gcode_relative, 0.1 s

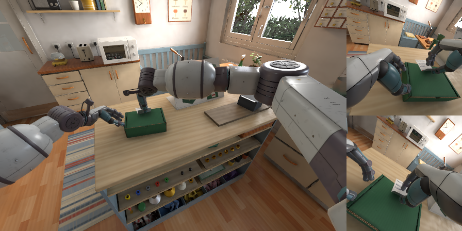R 867 -80 108, 7 0 -100, 100 5 7, 18, tips 21 38 153, 30 76 155, 6 76 154. L 828 55 83, 0 -73 -68, -99 -9 9, 50, tips 23 -23 153, 30 -93 154, 6 -94 155. Base. Head -19 38. Camera 207 -28 551, 75 -26 -61, -33 -95 0

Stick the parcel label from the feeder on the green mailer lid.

T1 G91 G1 X-2.2 Y0.1 Z-0.1 A0.1 B-1.6 C0.3 S14.6
T1 M100 (index) 0.0 -2.5 0.0
T1 M100 (middle) 0.0 -2.5 0.0
T2 G91 G1 X0.0 Y0.0 Z0.0 A0.0 B0.0 C0.0 S56.2
